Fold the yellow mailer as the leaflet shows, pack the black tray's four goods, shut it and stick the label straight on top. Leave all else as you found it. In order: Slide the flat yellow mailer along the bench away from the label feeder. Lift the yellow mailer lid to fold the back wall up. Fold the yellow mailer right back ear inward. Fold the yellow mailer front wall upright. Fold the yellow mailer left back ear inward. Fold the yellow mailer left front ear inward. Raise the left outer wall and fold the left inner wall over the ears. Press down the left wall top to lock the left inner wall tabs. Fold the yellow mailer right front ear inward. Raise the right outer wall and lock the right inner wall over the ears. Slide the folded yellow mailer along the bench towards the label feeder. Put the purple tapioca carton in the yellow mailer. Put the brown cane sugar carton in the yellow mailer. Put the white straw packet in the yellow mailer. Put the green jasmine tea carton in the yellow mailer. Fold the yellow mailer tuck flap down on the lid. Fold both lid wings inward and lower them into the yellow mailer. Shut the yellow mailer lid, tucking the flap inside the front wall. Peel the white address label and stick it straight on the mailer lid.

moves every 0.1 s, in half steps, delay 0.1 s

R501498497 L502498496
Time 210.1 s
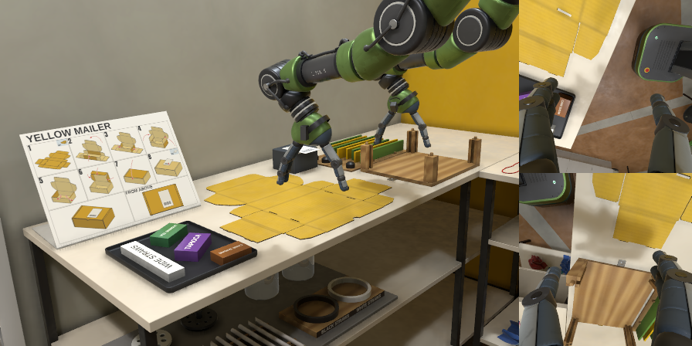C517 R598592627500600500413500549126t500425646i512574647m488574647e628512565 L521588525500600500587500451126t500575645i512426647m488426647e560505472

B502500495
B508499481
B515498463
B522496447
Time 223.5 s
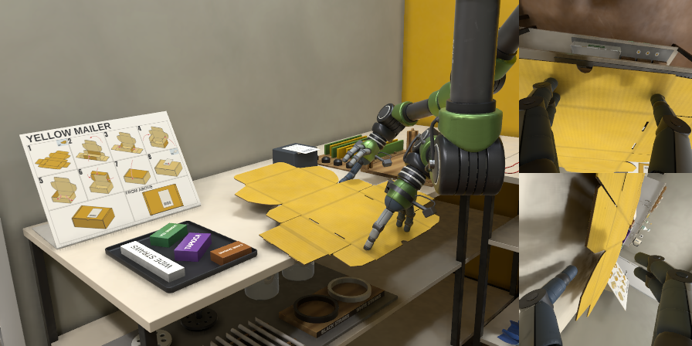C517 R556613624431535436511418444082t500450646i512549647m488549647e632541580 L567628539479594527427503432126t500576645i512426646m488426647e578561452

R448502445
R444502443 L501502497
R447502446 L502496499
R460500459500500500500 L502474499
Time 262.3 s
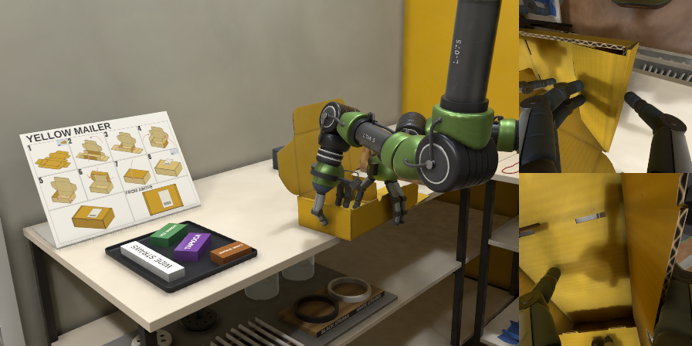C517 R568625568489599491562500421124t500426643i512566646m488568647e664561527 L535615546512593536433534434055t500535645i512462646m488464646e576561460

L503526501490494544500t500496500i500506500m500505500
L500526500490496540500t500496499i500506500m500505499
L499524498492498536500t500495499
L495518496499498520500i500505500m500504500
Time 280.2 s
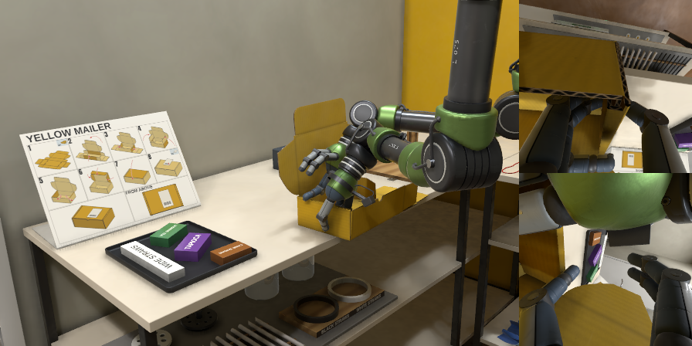C517 R520595548428529437498409460072t500450645i512539646m488539647e638558539 L532622543475594524430500428003t500512643i512492643m488492645e577561459

R556476557t500486497
R573480565t500495499
R600480559497500495500t500501500 L501506490497502499500m500524489
R629478545493502493500t500514502 L502506492499504498500
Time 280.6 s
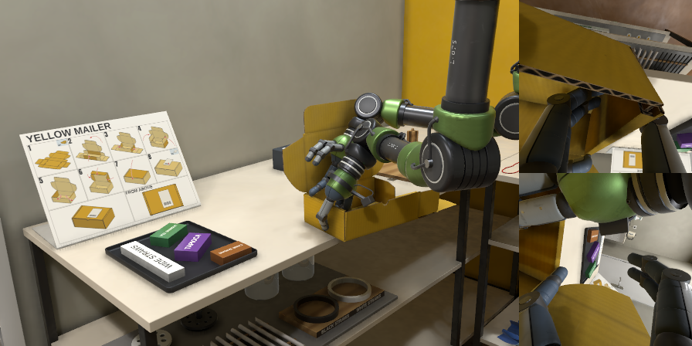C517 R526591555428528437499408461088t500434643i512539646m488539647e641559540 L532622544475594524430500429004t500512643i512493643m488489645e577561459

R649480532491504489500t500522502 L503506491499508498500m500520491
R663480524490504488500t500520502 L502506489500510500500
R667486523491506487500t500513501 L504508488500510500500
R669492522491506487500t500506500 L502508489498508501500t500488495i500511495m500515493
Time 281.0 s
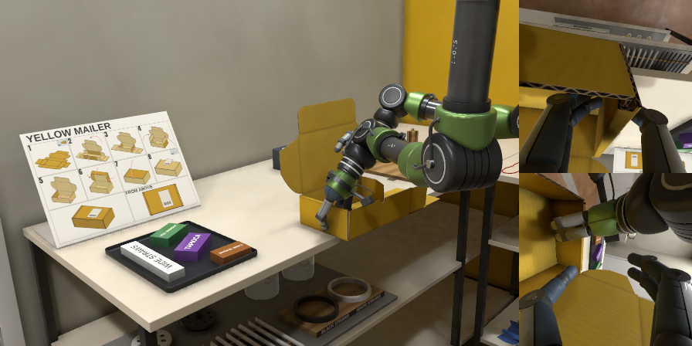C517 R547588562428529437494407465069t500453645i512539646m488539647e652561535 L532622543477594525427500431003t500512643i512492643m488491645e577561458

R667502526492506488500 Lt500496499i500504499m500505498
R666510529494506490500 Lt500501500i500499500m500499500
R665520532495506492500 Lt500502500i500498500m500498500
R662532534494506494500 L501500494t500503500i500498500m500497500
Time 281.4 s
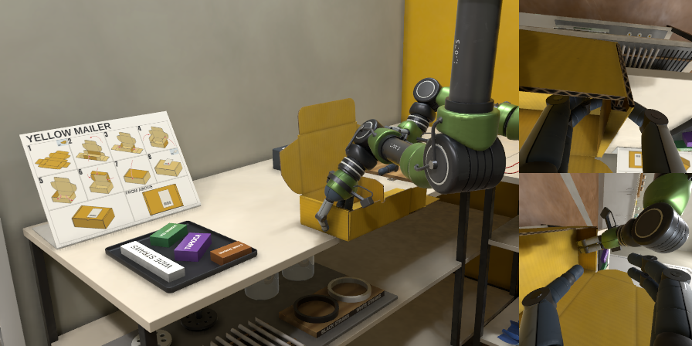C517 R572588566428531438486406469063t500459645i512539646m488539647e662561526 L533622543477594526425500434006t500513644i512491644m488490645e578561456

R655548538494506499500 L501464494t500503500i500497500m500496500
R647566543496506505500 L501422497500502500500t500503500
R635586551498506511500 L504392502499512498500t500501500m500498500
R619596552501506513500 L504386507497524499500t500502501i500497501m500496501
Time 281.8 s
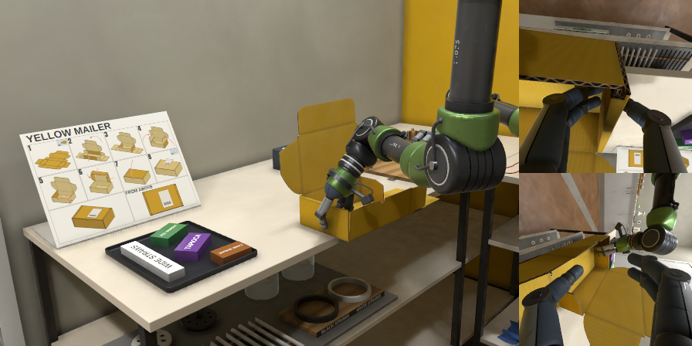C517 R596594572426530440484405472063t500459645i512539646m488539647e663561519 L533619542477594526425500434012t500517644i512488644m488486645e578561456

R583576540502504511500 L507414515492546498500t500502501i500495502m500495501
R548548524 L510446522488566500500t500503501i500495502
L512474526486582500500
L513486527486588500500i500497501
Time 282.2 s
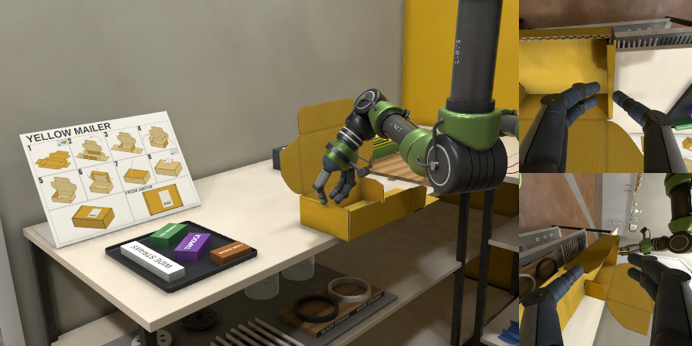C517 R611606579422525442489404473063t500459645i512539646m488539647e660561522 L534604545483595526414499449019t500519645i512484645m488482646e578561455

L513490527486592500500
L512492530486592500500m500499500
L513492532486592500500
L513498532487590499500i500499500
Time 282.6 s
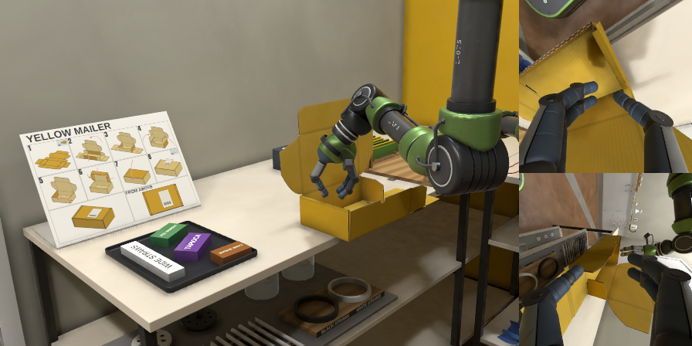C517 R612607580422526442489405472063t500459645i512539646m488539647e660561522 L536603548494597524401497488022t500520645i512481646m488481646e578561455

L511522528487580499500
L510554522490566499500t500501500
L507596515494542499500
L504626507
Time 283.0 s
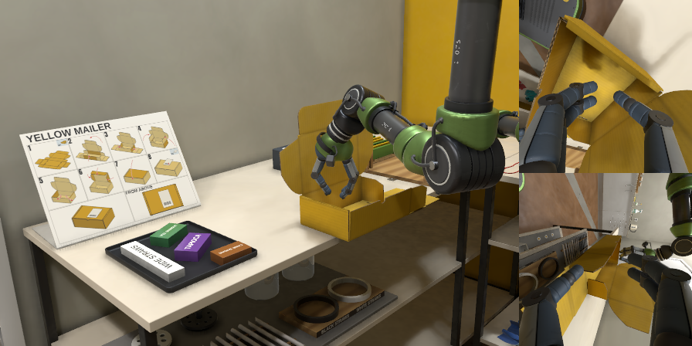C517 R612607580422526442489405472063t500459645i512539646m488539647e660561522 L538605554506599515407499538023t500520645i512480646m488480646e577561457

L503626501
L501606497
L501568497
L501536497
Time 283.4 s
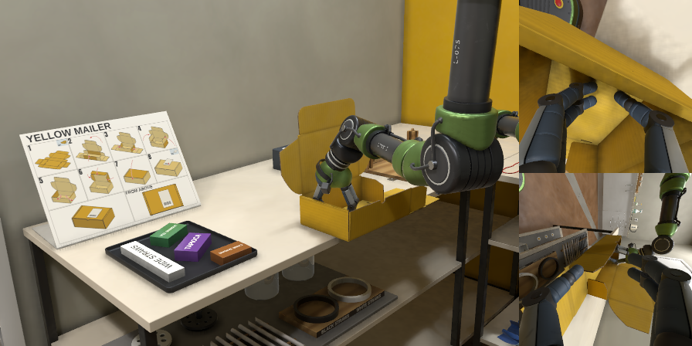C517 R612607580422526442489405472063t500459645i512539646m488539647e660561522 L539623555508599514412501547024t500521645i512480646m488480646e577561457

L502534496500500500500i500498502
Lt500495499i500502501m500504499
Lt500488496i500506500m500509497
L501532494t500482493i500512498m500514495
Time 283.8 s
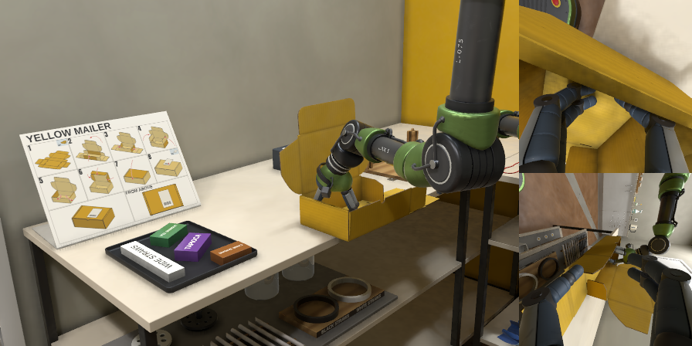C517 R612607579422526442489405472063t500459645i512539646m488539647e660561522 L539624555507599514412499547024t500521644i512479644m488481646e577561458

Lt500483494i500513499m500512496
Lt500491497i500511501m500507498
R495500503 Lt500516507i500495507m500488504
R493500504 Lt500521509i500489509m500483506
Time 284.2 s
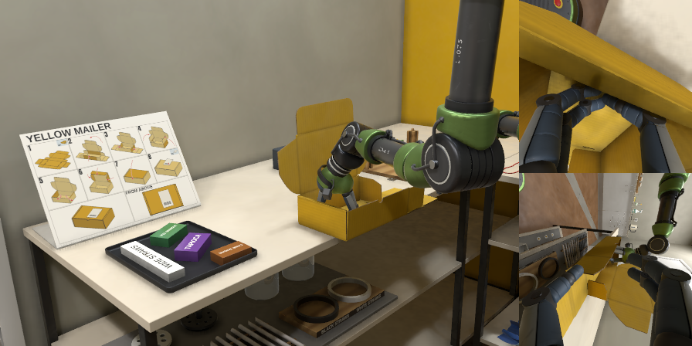C517 R612607579422526442489405472063t500459645i512539646m488539647e660561522 L539625555507599513412500547000t500504638i512489639m488494642e577561458

Lt500525509i500487510m500481506
R495502503 Lt500525508i500485510m500483505
Lt500524507i500484509m500486504
Lt500523506i500482508m500488503
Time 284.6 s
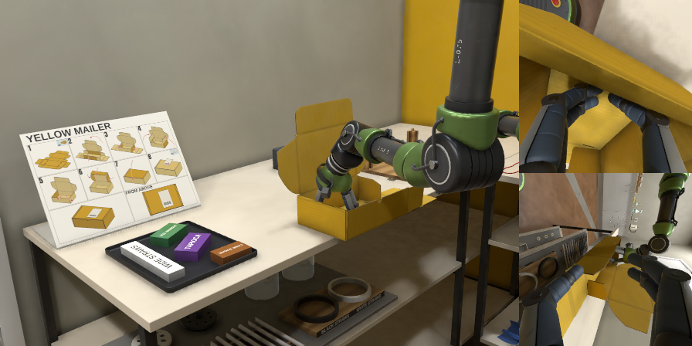C517 R612607580422526442489405472063t500459645i512539646m488539647e660561523 L539624555507599514412499547012t500514643i512488643m488482646e577561458

Lt500521505i500480508
Lt500520504i500478507m500493501
R493500500 Lt500520504i500477507m500495501
R467500486500502500500 Li500475507m500497501
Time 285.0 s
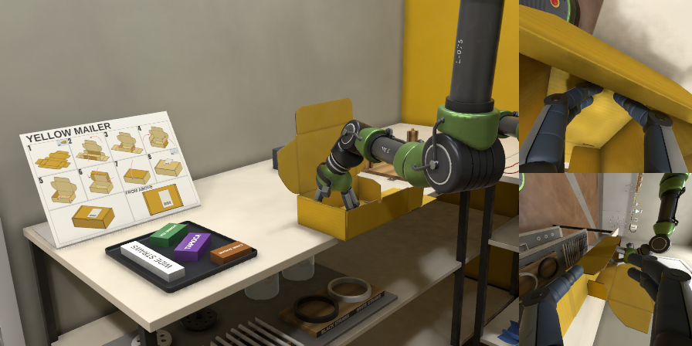C517 R612607580422526442489405472063t500459645i512539646m488539647e660561523 L538624555506599515412498547022t500521645i512488645m488475648e577561458

R436498475500504500500 Lt500518503i500473506m500499500
R413498490500506500500 Li500472506m500500501
R403494515 Li500470506m500501500
R397494535 Lt500516503i500469506m500503500
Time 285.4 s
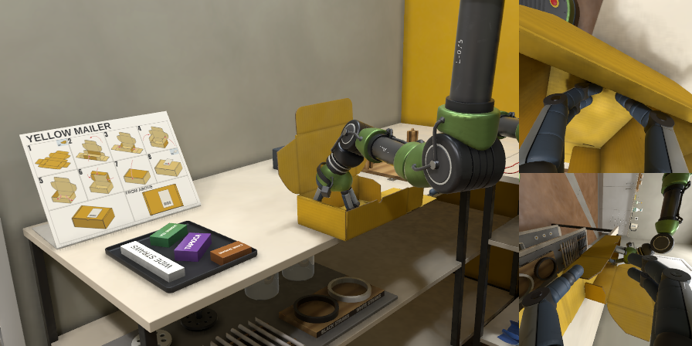C517 R605607577422526443489405472063t500459645i512539646m488539647e661561521 L538623555506599515412498547025t500523646i512487645m488474648e577561458

R392494536 Lt500513503i500468506m500504500
R389496519 Li500466506m500505499
R387496494 Lt500512503i500465506m500505499
R396498464 Lt500511503i500464506m500504499
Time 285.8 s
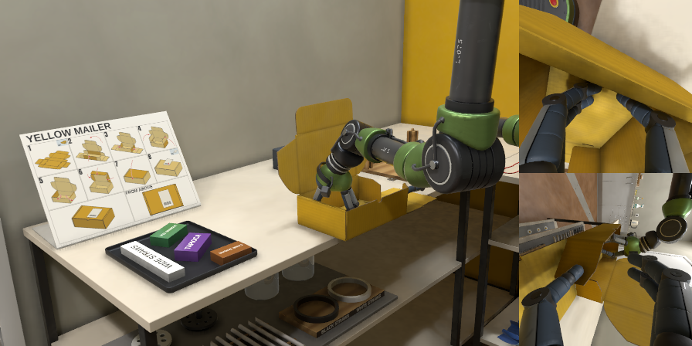C517 R590606582421526444489405472063t500459645i512539646m488539647e660561528 L538623555506599515412498547026t500524646i512486645m488477648e577561458

R411500439 Li500463505
R434502416 Lt500511502i500462505
R458504406 Lt500511502i500462505
R483504414t500501500 Lt500510502i500462505
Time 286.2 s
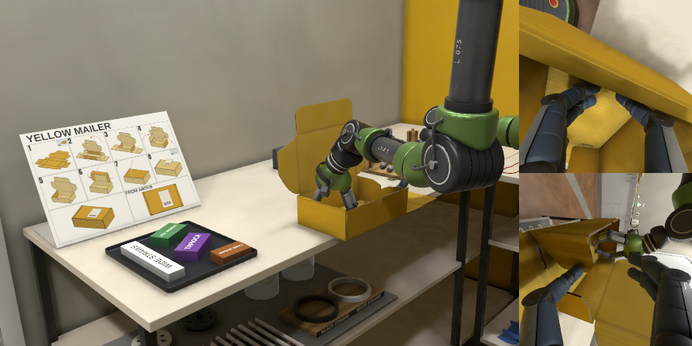C517 R575606574421526444488405472063t500459645i512539646m488539647e660561528 L538623556505599515412498547024t500523646i512484645m488480647e577561458

R498504430 Li500461505
R503502457
R503502486t500501501 Lt500509502i500460504
R503498541
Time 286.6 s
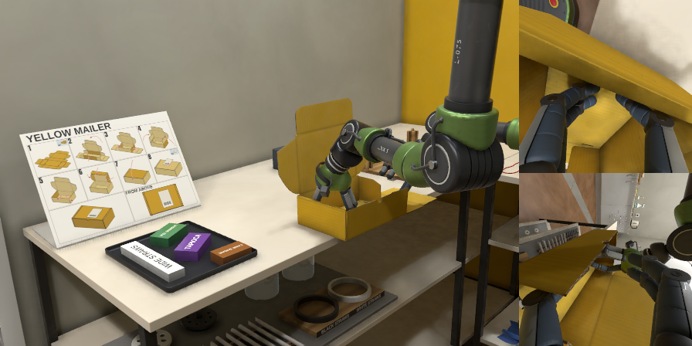C517 R573606563421526445489405472063t500459645i512539646m488539647e666561521 L538623556506599515412498548024t500523646i512484645m488480647e577561458

R510496593 Li500459504
R542496621 Lt500508502
R580500617498500501500
R620510582495502503500t500499499
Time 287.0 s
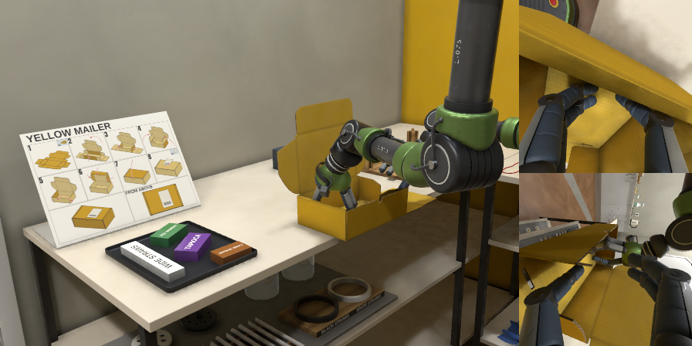C517 R575605572421526445489405472062t500460646i512539646m488539647e662561526 L538623556506599515412498547025t500523646i512482645m488480647e577561458

R647520543491506508500 Lt500508502
R660532512488512515500 Lt500508502i500462504
R662546493487518520500 Lt500507502
R654566489486528523500
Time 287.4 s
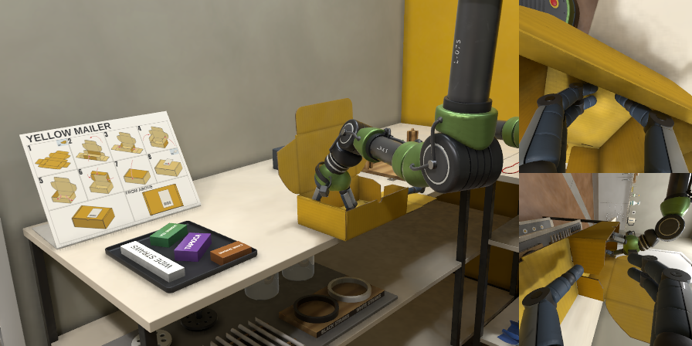C517 R595608582419521446491403476063t500459645i512539646m488539647e660561527 L538623556506599514412498548024t500522646i512481645m488480647e577561458

R639590491486538523500 Li500463505
R606618498484552522500
R568638509481562519500 Lt500506502
R518646529479568511500
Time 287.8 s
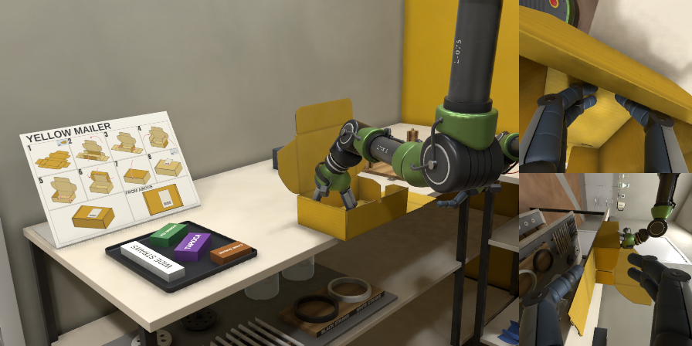C517 R617619582408506460500401484063t500459645i512539646m488539647e659561524 L538623556506599514412498548024t500522646i512481645m488480647e577561458

R484636546477568505500
R474598541481550500500 Li500464505
R480558527 Lt500505502
hold
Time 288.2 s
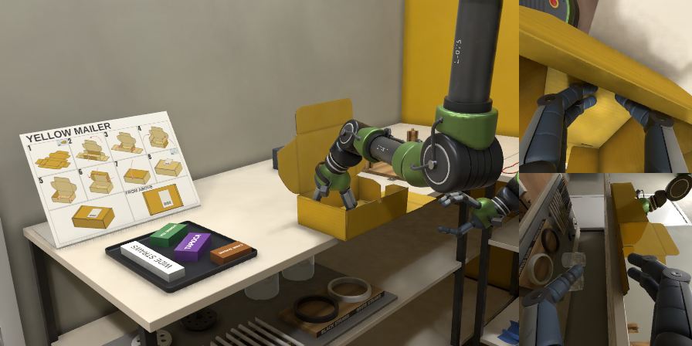C517 R618639588400497493503400494063t500459645i512539646m488539647e660561533 L538623556506599514412498547024t500522646i512481645m488480647e577561458

hold
Lt500505501i500465505
hold
R497500502 Lt500504501
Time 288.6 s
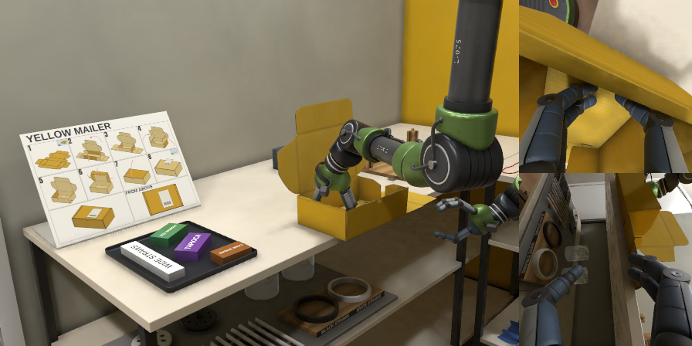C517 R617642589400498499502400497063t500459645i512539646m488539647e661561534 L538623556506599514412498547024t500522646i512481645m488480647e577561458

R487500513 Li500465505
R477498527
R468486542503498498500 Li500466505
R465472549508494495500 Lt500503501
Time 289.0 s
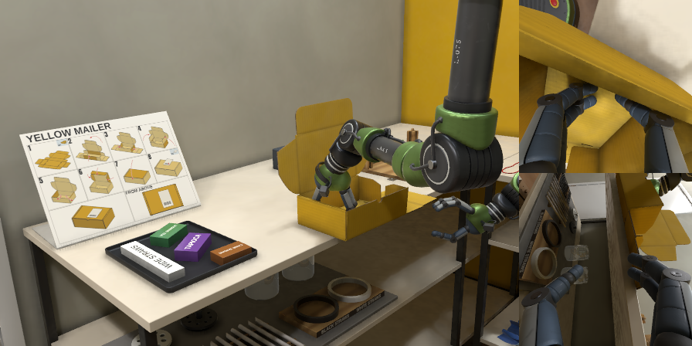C517 R615642592400498498502400496063t500459645i512539646m488539647e661561535 L538623556506599514412498548024t500522646i512481645m488480647e577561458

R472454544519486488500
R481440534524480482500
R489430519528474477500 Lt500502501i500467505
R490426511527470475500m500501500
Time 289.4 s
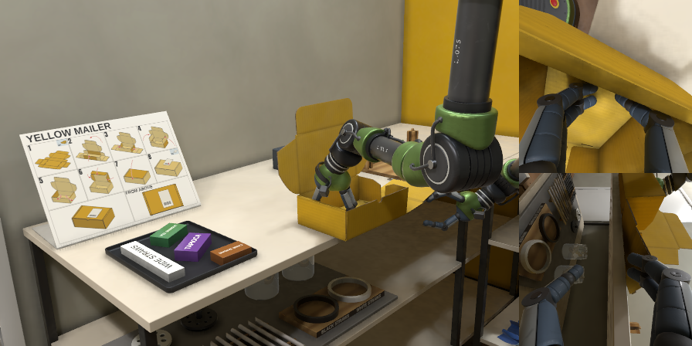C517 R611635598401505491496401487063t500459645i512539646m488539647e660561535 L538623556506599514412499547024t500522646i512481645m488480647e577561458

R487424506523466476500
R482424502519462474500
R475420495515460471500 Li500468506
R465416487511462469500i500502500 Lt500501501
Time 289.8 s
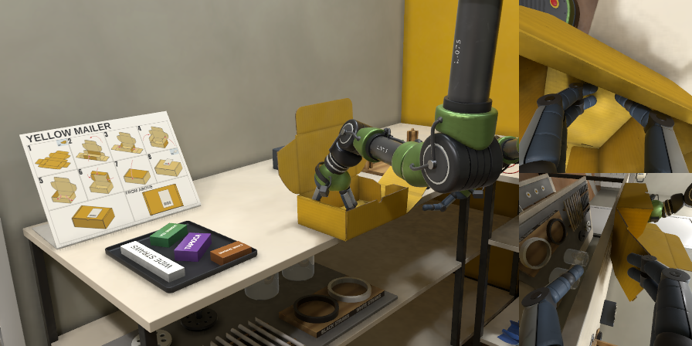C517 R609624598405520475486405474063t500459645i512538646m488539647e660561529 L538623556506599514412499547024t500522646i512481645m488480647e577561458

R455414479510464467500
R445416474509470466500
R435424468506476465500 Li500469506
R423432466505482463500i500503500
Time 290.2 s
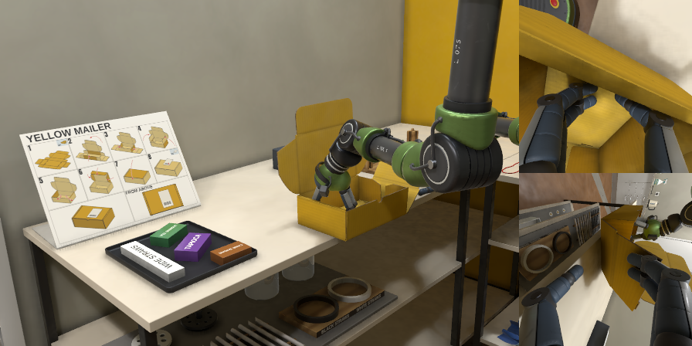C517 R603612595417538460475410465063t500459645i512539646m488540647e660561527 L538623556506599514412499547024t500522646i512481645m488480647e577561458

R417444463503486467500i500503501
R410456463504490469500 Lt500500501
R407472462503494467500
R405486463503496465500 Li500470506
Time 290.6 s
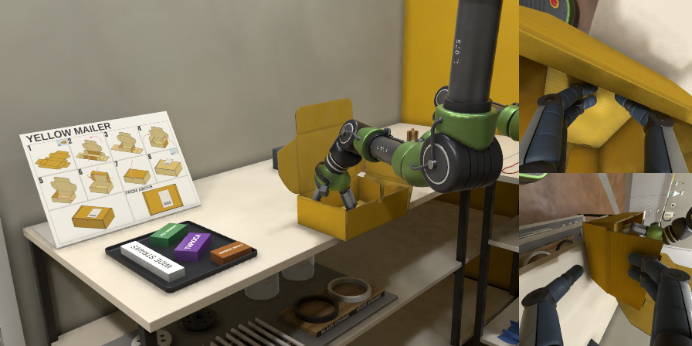C517 R591604589428553455462416461063t500459645i512540647m488540647e660561529 L538623556506599514412498547024t500522646i512481645m488480647e577561458

R409510461508498464500
R416528461513498465500t500499500i500502500m500501500
R435544468518494465500 Li500471506
R453546478521490463500t500501500i500501500m500499500 Lt500499500
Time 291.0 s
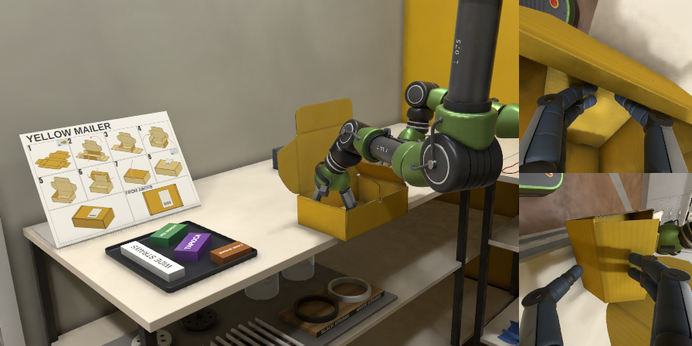C517 R578605583440568457448427456064t500459645i512540647m488540647e656561533 L537623556506599514412498547024t500522646i512481645m488480647e577561458

R471540488524494468500t500505500i500496500m500496500
R482530490528500473500t500511499i500491499m500492499
R489524490532506479500t500516497i500486498m500487498 Li500472506
R492520491536510482500t500508499i500492499m500493499
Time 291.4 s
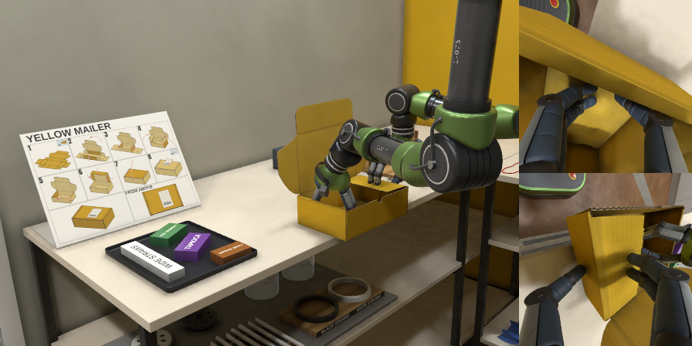C517 R573611581454582465438442447054t500465645i512537647m488536646e653561535 L537623556506599514412499547024t500522646i512481645m488480647e577561458

R495520492541510483500i500494500m500495500 Lt500499500
R494522490543510482500t500502501i500498500m500499501
R494526490546510482500
R495530492547508484500 Li500473507
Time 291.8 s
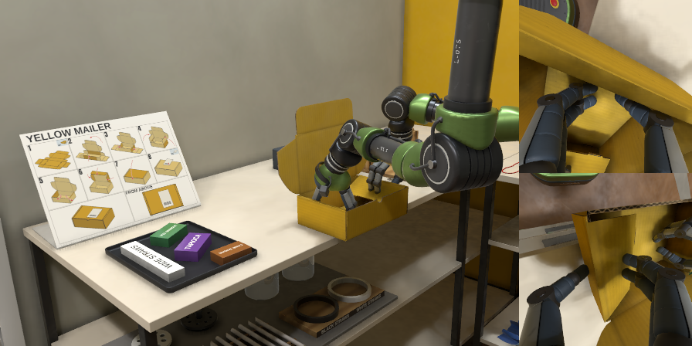C517 R573614581460590483431459440045t500469644i512532646m488530646e654561533 L538623556506599514412499547024t500522646i512481645m488480647e577561458

R498530494545506485500t500505499i500496500m500497499
R501528497540504488500
R502526499536502489500 Lt500498499i500473506
R503524501532502491500t500505500i500496500m500497500
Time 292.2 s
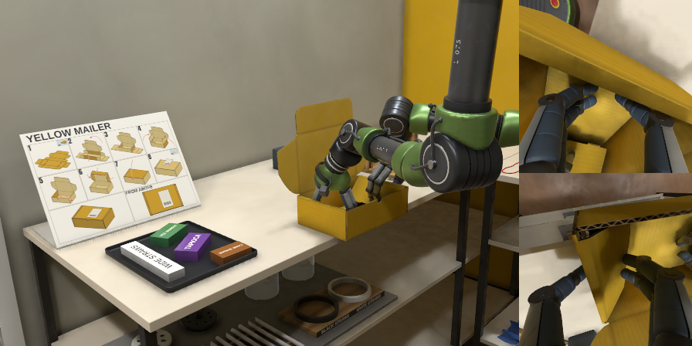C517 R573618580468594509426481435042t500470644i512531646m488528645e656561531 L538623556506599514412499547024t500522646i512482645m488480647e577561459

R505518504519502497500t500505500i500496500m500497500 Lt500497499
R509512506506502506500t500506500i500495500m500496500
R510506508493502512500t500507499i500493500m500495500
R511504510488502515500t500507498i500492499m500495499 Lt500498500
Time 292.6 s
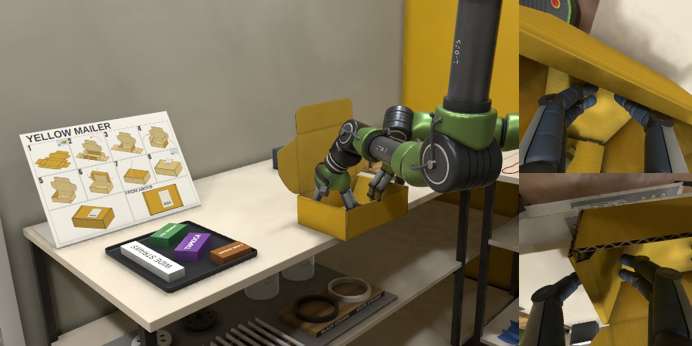C517 R574620581469593519425489435035t500474644i512528646m488525645e657561530 L538624556507599514412499547023t500521645i512482645m488480647e577561459

R511502510485502514500t500507498i500491498m500493499
R511500510486500516500t500507499i500490498m500492499
R508498509490500511500t500507499i500491498m500492498 L508534490
Rt500507499i500492499m500491498
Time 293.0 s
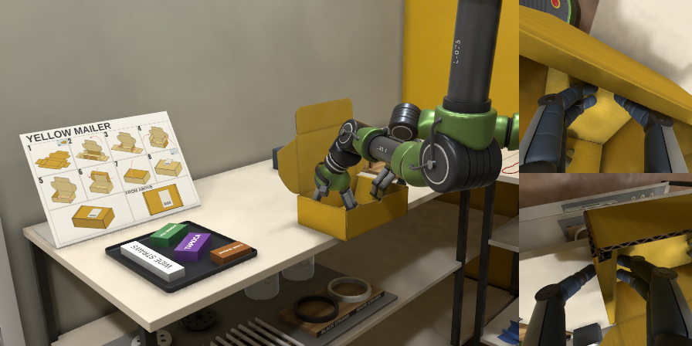C517 R575620582462592513426478436024t500481643i512522645m488521645e661561528 L538624556507599514412499547022t500521645i512482645m488480647e577561459

Rt500508498i500491498m500490497
Rt500508498i500490498m500489497 Lt500499501
Rt500509497i500490497m500488496
Rt500510497i500489497m500488496
Rt500511496i500488497m500487496
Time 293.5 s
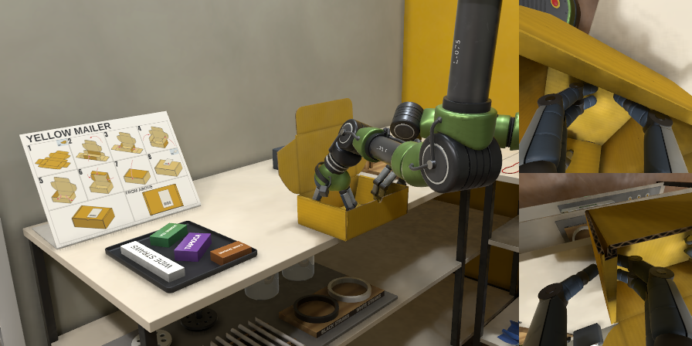C517 R575620582461591511427476436019t500483643i512520646m488519645e662561528 L538623556507599514412499547022t500520646i512481645m488480647e577561459

R501500502t500512496m500486496
Rt500513495i500487496m500485495
Rt500514495i500486496m500484495 Lt500501500
Rt500511496i500489497m500488496 Li500474507
R500502500504500495500t500504499i500496499m500496499
R497504499508500490500t500499500i500501500m500501500
R496506498512500485500t500498500i500502500m500502500
R496508498514500484500t500497500i500503500m500503500
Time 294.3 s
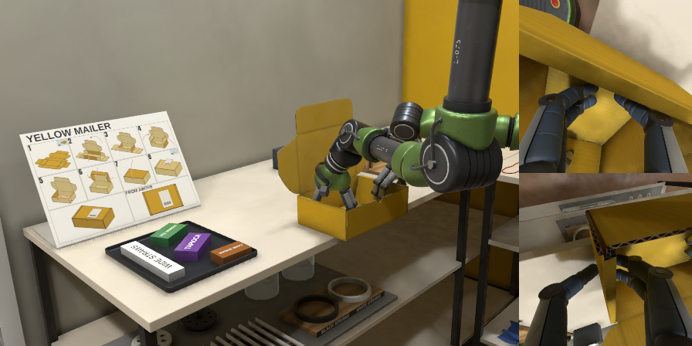C517 R575620582462592513426478436021t500482644i512521647m488520646e661561528 L538623556507599514412499547023t500521645i512482645m488480647e577561459

R493510497515500483500
R493508497515500483500t500498500
R493508497514500481500
R493508497514500481500i500499499 Li500472507
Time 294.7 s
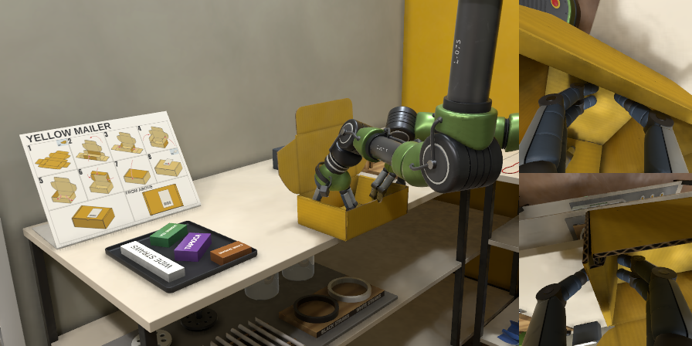C517 R575621582470593520425489435027t500479644i512525647m488523646e659561529 L538623556507599514412499547023t500521645i512482645m488480647e577561459

R494508499512500482500
R496506498512500485500t500497502m500497501
R498504501504500495500i500501500m500496500
R501500502496500505500m500495500
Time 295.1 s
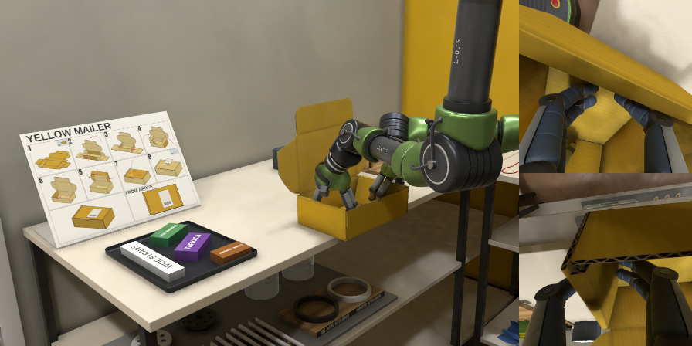C517 R574622581479594526424501435029t500478644i512525646m488523646e655561530 L538623556507599514412499547023t500521645i512482645m488480647e577561459

R503496505488500515500t500504499i500498500m500497499
R506494506484500520500t500514495i500490498m500490497
R504492507482500521500t500523490i500483495m500482493
R506492506482500521500t500522490i500482494m500481492 Li500471506
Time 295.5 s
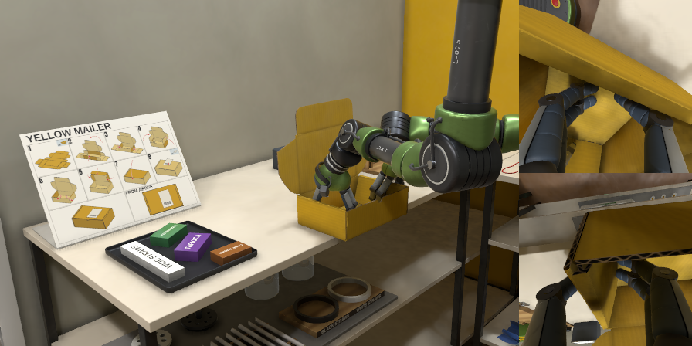C517 R575622582474594523424495435025t500479645i512523646m488520647e657561530 L538623556507599514412499547023t500521645i512482645m488480647e577561459

R504490507482500521500t500521491i500482494m500480492
R504488507482500521500m500480492
Rt500520492m500481493 Lt500501501
R499490503492500510500t500519492m500482493
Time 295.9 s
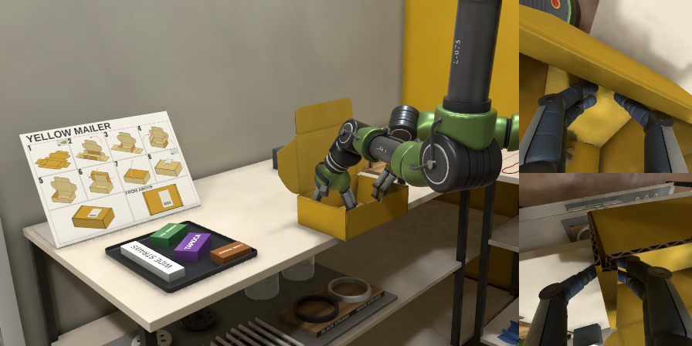C517 R575621582464592514426481436013t500485643i512515645m488515645e661561529 L538623556507599514412499548022t500521645i512482645m488480647e577561459

Rt500519491i500490496
Rt500519492i500492498m500485494
hold
Rt500519491
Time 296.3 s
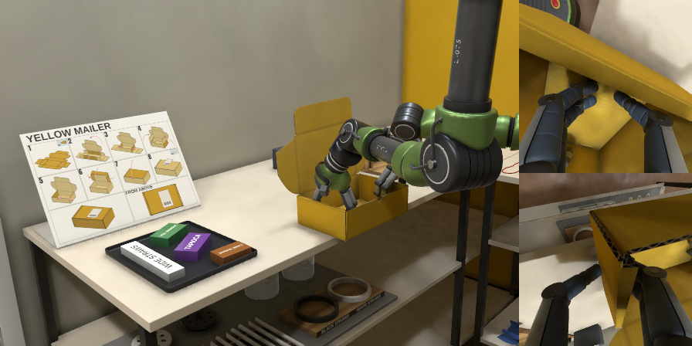C517 R576621583461591511427476436004t500488643i512509643m488510645e662561528 L538623556506599514412499548022t500521645i512482645m488480647e577561459

Rt500520490i500493497m500485493
Lt500502501
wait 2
R496496498507500493500
R496496498515500483500
R496498498521500477500
R494500499524502475500
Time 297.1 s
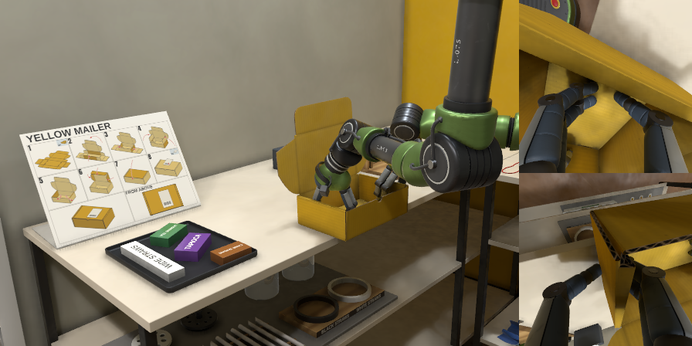C517 R576621583462592512426478436004t500488643i512509643m488510645e661561528 L538623556506599514412499548022t500521645i512482645m488480647e577561458

R494504499523500476500
R497510499519500478500 Lt500503501
R497514499516500480500
R497516499515500483500
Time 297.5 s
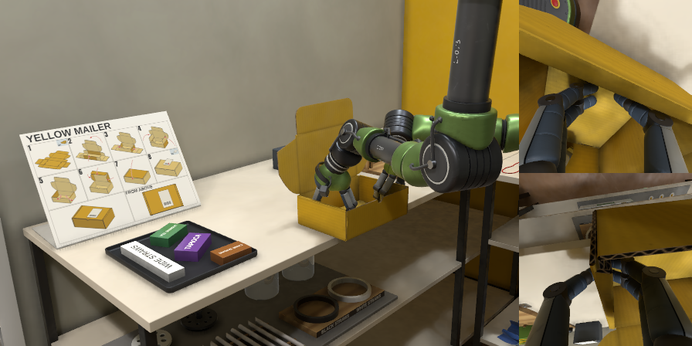C517 R576622583475594524424497435004t500488643i512509643m488509645e657561530 L538623556506599514412499548022t500521645i512482645m488480647e577561458

R497516499
hold
hold
R500514500501500497500
